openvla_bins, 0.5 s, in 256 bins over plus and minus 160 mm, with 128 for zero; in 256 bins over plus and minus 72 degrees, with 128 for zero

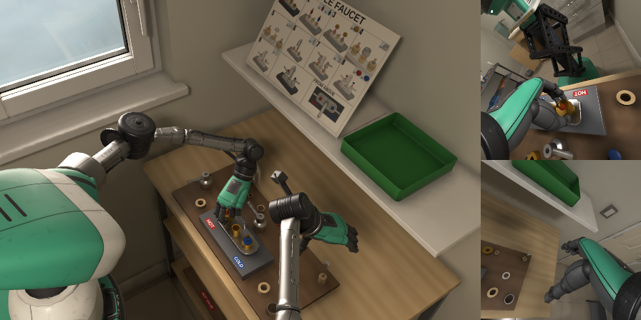R 185 192 1073, -2 69 73, 95 -21 23, 96, tips 15 -12 123, 21 106 124, 4 106 125, -13 107 122, -28 104 102. L -38 160 1424, -2 68 73, 54 -61 58, 31, tips 15 -22 124, 24 -69 126, 6 -68 125, -10 -43 56, -22 -42 51. Base. Camera 1237, 2 -69 -73

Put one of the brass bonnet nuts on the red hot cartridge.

128 128 128 128 128 128 255 128 128 128 128 128 128 128 128 128 128 128 128 128 128 128 127 128 129 130 80 76 112 128 134 128 128 120 128 128 120 128 128 129 130 127 128 129 128 128 128
